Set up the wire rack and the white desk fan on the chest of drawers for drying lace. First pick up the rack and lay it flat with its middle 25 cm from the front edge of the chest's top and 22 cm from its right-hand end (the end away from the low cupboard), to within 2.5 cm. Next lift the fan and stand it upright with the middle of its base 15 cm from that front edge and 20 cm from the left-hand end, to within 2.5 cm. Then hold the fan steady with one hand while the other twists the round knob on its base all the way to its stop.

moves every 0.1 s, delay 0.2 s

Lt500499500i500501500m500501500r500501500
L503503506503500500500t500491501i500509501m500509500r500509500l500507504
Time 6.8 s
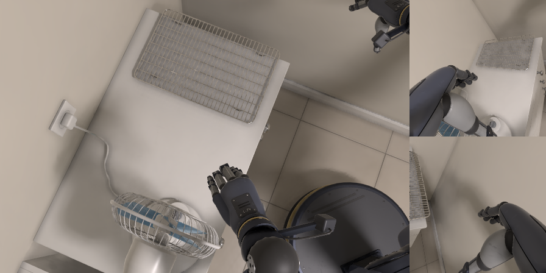C578 R595723361500600500463500593096t515488623i521606624m504606625r487607622l472604602e683696340 L517701259500600500537500407096t515512623i521394624m504394625r487393622l472396602e518715189

L506508515509501499500t500489501i500513501m500512500r500512500l500509505
L509513523514501499500t500485501i500514501m500512500r500512500l501509504
L510517528517501498500t500487500i500512500m500512500r500512500l501510504
L510520531518500498500t500488500i500511500m500512500r500512500l500508503
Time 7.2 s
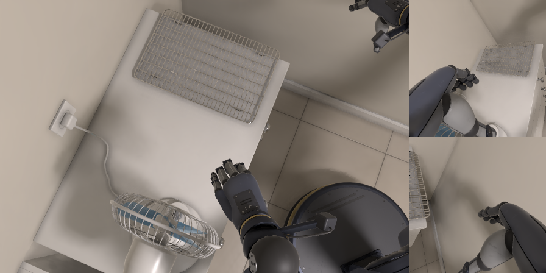C578 R595723361500600500463500593096t515488623i521606624m504606625r487607622l472604602e683696340 L519704266501599511537510408079t515500624i521407626m504405625r487405622l472404607e518720188

L510524533519499499500t500487500i500511500m500512500r500512500l500513502
L506529535518498500500t500488500i500512500m500512500r500512500l500512500
L502535536517495501500t500499500i500501500m500500499r500506500l500507499
L497539535515493501500t500491499i500505499m500502499r500506500l500504499
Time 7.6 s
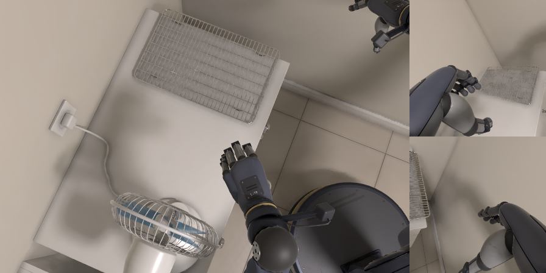C578 R595723361500600500463500593096t515488623i521606624m504606625r487607622l472604602e683696340 L523714281502593537538533414049t515485624i521422626m504420625r488420622l473419610e522734185

L494541533514492502500t500499500i500503500m500505500l500503500e514524491
L492543532511490503500t500497500m500504501r500503500
L493544531508488504500t500499500m500504500
L497538529505488504500t500491499i500505499e493497510
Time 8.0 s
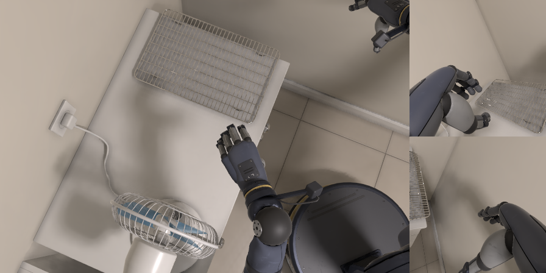C578 R595723361500600500463500593096t515488623i521606624m504606625r487607622l472604602e683696340 L521732296494584554546550427040t515481624i521426626m504424625r488425622l472424609e527744182

L503529526503489504500t501481496i500510498m500504499e486486516
L505523522501490504500t500501500i500499500m500501500e485488522
L505521520500490505500e492510531
L508520520499490505500e503538541
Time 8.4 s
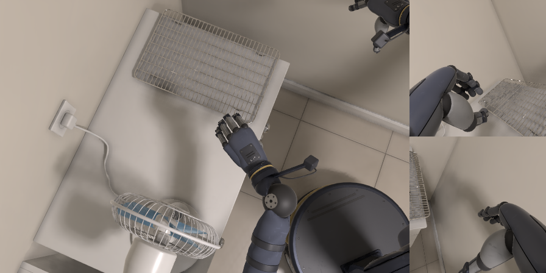C578 R595723361500600500463500593096t515488623i521606624m504606625r487607622l472604602e683696340 L521745308481581556554556438023t516468622i521433624m504427625r488426622l472424609e522740189

L513518522497490505500e511550549
L516517523495489505500
L521517525494487506500
R501500500 L526518527493486507500
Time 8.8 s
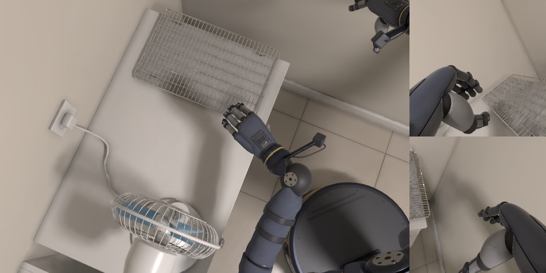C578 R595723361500600500463500593096t515488623i521606624m504606625r487607622l472604602e683696340 L524753316466581549560558445037t515479624i521427625m504427625r488426622l472424609e526758209

L529520529493485508500
L530523530494485509500e533523561
L531529530498486511500e534518549
L531534528502488513500
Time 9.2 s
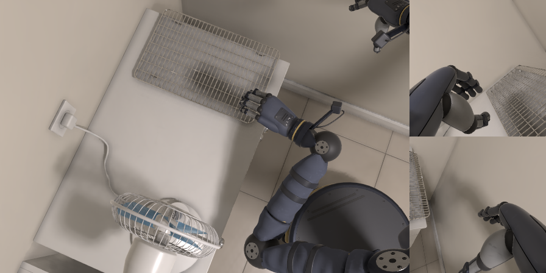C578 R595723361500600500463500593096t515488623i521606624m504606625r487607622l472604602e683696340 L536762328448579532564561453037t515479624i521427625m504426625r488426622l472424609e539772237

L528538524506491514500
L524539520510494514500
L521539517512497514500e525512509
L519537516511498513500e523509510
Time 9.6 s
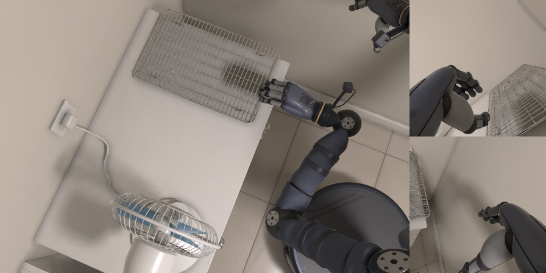C578 R595723361500600500463500593096t515488623i521606624m504606625r487607622l472604602e683696340 L547777339429564528556576468038t515479624i521427625m504426625r488426622l472424609e554779248

L515532513510499511500e522507511
L511524509507499508500
L506513505504500504500
L502504501501500501500
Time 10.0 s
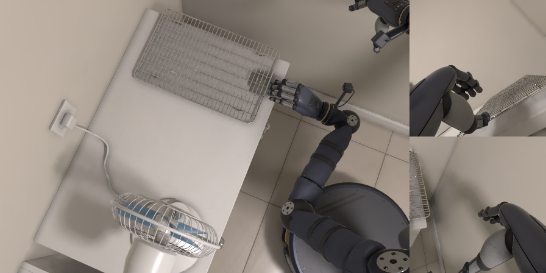C578 R595723361500600500463500593096t515488623i521606624m504606625r487607622l472604602e683696340 L554790345419547535543588481038t515479624i521427625m504426625r488426622l472424609e564782253

L499500499
hold
hold
L498500501
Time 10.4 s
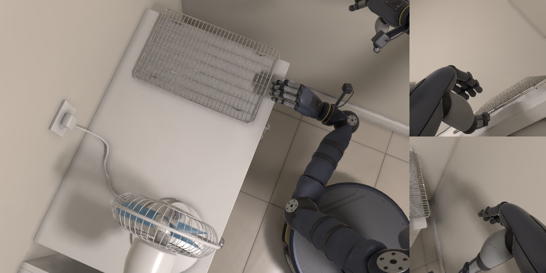C578 R595723361500600500463500593096t515488623i521606624m504606625r487607622l472604602e683696340 L554791345418546535542589482038t515479624i521427625m504426625r488426622l472424609e564782253

L489501504500500499500
L479502508499500497500
L474502511498500496500
L474502512499500497500
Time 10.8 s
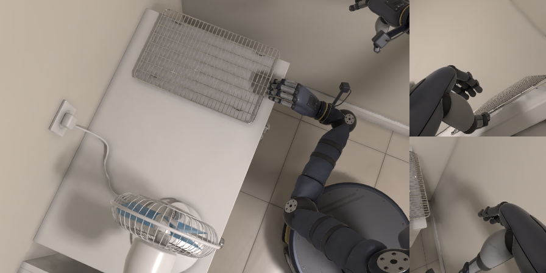C578 R595723361500600500463500593096t515488623i521606624m504606625r487607622l472604602e683696340 L550792347419547535544588481038t515479624i521427625m504426625r488426622l472424609e563781253

L477502510499500498500
L480503508499500498500
L483504507
L484504506
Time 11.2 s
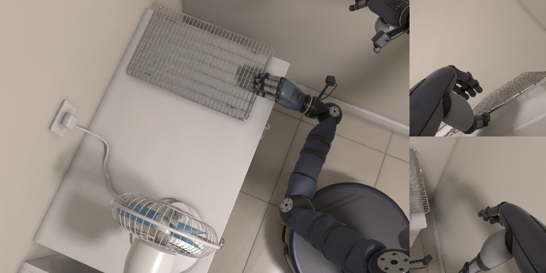C578 R595723361500600500463500593096t515488623i521606624m504606625r487607622l472604602e683696340 L540793351421551534547586480038t515479624i521427625m504426625r488426622l472424609e560779255

L486503505t500500501
L487501505
L488501505
L489501505500500501500t500502500
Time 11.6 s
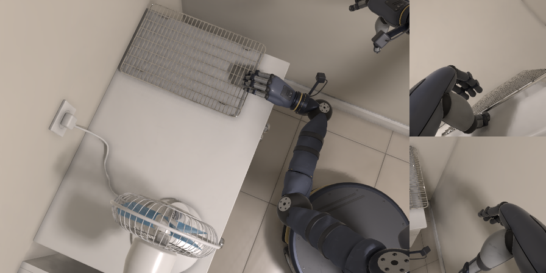C578 R595723361500600500463500593096t515488623i521606624m504606625r487607622l472604602e683696340 L534794354421552534547586480037t515479625i521427625m504426625r488426622l472424609e559778256

L489501505
L489501504501500501500
L493501503
hold
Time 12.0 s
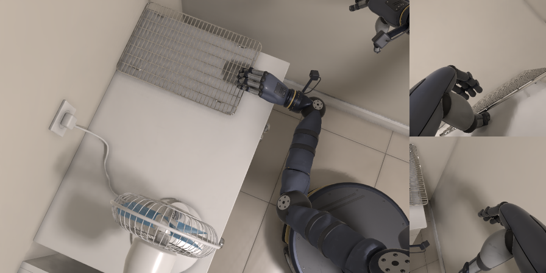C578 R595723361500600500463500593096t515488623i521606624m504606625r487607622l472604602e683696340 L529794356421551534547586480037t515479624i521427625m504426625r488426622l472424609e558777257

Lt500503500
hold
L499500500500500501500t500502500i500504500m500503500r500504500l500504500
L495496503501500504500t500501500i500505500m500504500r500505500l500505500
L490492506502500507500i500505500m500504500r500505500l500505500
L489489507503500508500t500500501i500505500m500504500r500505500l500505500
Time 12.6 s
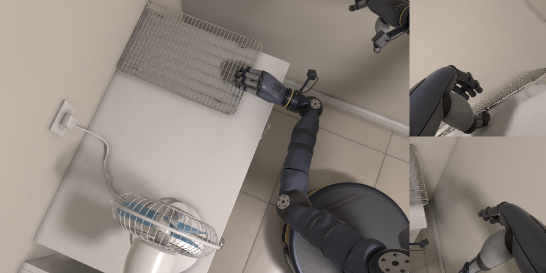C578 R595723361500600500463500593096t515488623i521606624m504606625r487607622l472604602e683696340 L528793356419548534544588481036t515481624i521430625m504429625r488429622l472427609e558776258

L489487507504500508500t500499500i500505500m500504500r500505500l500505500
L491488506504500508500t500499500i500505500m500504500r500505500l500505500
L492488505503500508500i500505500m500504501r500505500l500505500
L495490503503500507500i500505500m500504500r500505500l500505500
